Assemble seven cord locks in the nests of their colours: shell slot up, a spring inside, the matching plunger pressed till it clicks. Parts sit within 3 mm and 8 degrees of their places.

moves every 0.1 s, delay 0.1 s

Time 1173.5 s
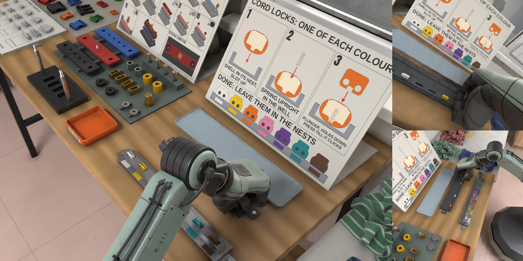C544 R519678375500600500584500554000t522547629i525565631m508552589r487548580e452654289

Rt502508495i502491495m500500496
Rt501509495m500500496r500500496
Rm500500496r500500497
Rm500500496r500500497
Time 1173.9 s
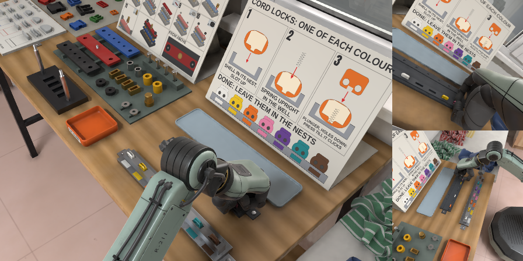C544 R519678375500600500584500554000t523547628i526564631m508552584r487549574e452654289

Rm500500496r500501497
hold
Rm501500496r500501497
hold
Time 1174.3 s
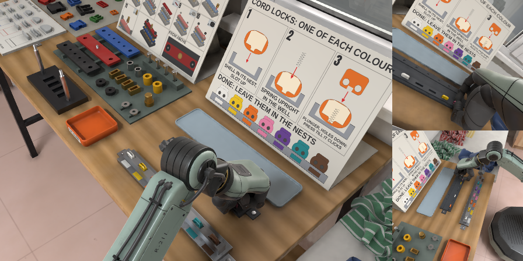C544 R519678375500600500584500554000t523547628i526564631m508552579r487549571e452654289

R500499500m500501498r500501497
R500497500
R500495500
R500492500
